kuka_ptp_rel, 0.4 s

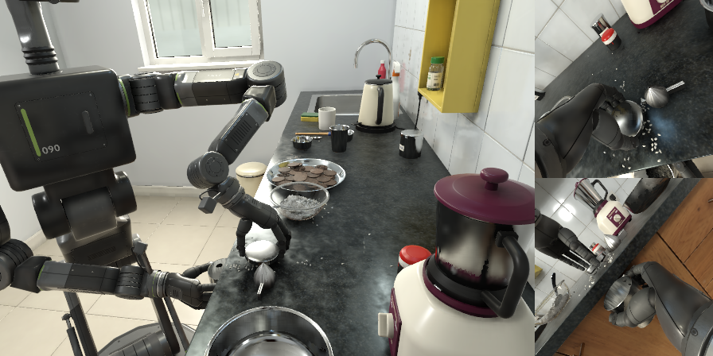R joints 10 1 -57 76 -135 -7 -128, 363 221 854, 3 100 -9, 100 -3 0, 68, tips 16 6 125, 21 88 125, 4 89 125, -12 90 122, -28 89 109. L joints 95 49 -119 116 -130 86 -53, 439 286 934, 0 -1 -100, -62 -78 1, 72, tips 15 -2 124, 22 -89 125, 4 -89 125, -13 -82 121, -28 -84 109. Torso joints 366. Camera 980 -40 1410, -76 50 -42, 57 82 -6

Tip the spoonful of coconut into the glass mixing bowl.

R: PTP_REL {A1 -0.06, A2 -0.16, A3 0.06, A4 -0.09, A5 -0.08, A6 0.06, A7 -0.13}
R: GRIP(53.0)
L: PTP_REL {A1 -1.76, A2 -6.61, A3 2.09, A4 -0.97, A5 2.51, A6 5.36, A7 6.32}
L: GRIP(57.0)
